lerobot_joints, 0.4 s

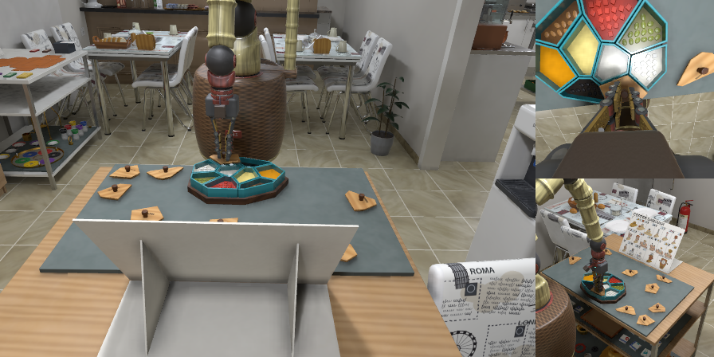R joints 0 8 45 111 1 16 -1, 424 4 88, 0 0 -100, 0 -100 0, 13. Torso joints 301. Base. Camera 1496 195 599, -87 -4 -48, -7 100 3
{"j1.pos": -0.2, "j2.pos": 8.2, "j3.pos": 45.3, "j4.pos": 110.6, "j5.pos": 1.1, "j6.pos": 15.6, "j7.pos": -0.7, "grip.pos": 10, "t1.pos": 300.9, "forward.pos": 0.0, "left.pos": 0.0, "turn_left.pos": 0.0}

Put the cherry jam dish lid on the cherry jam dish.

{"j1.pos": -0.1, "j2.pos": 9.0, "j3.pos": 45.8, "j4.pos": 110.1, "j5.pos": 1.1, "j6.pos": 14.8, "j7.pos": -0.9, "grip.pos": 0, "t1.pos": 300.9, "forward.pos": 0.2, "left.pos": 0.0, "turn_left.pos": 0.0}
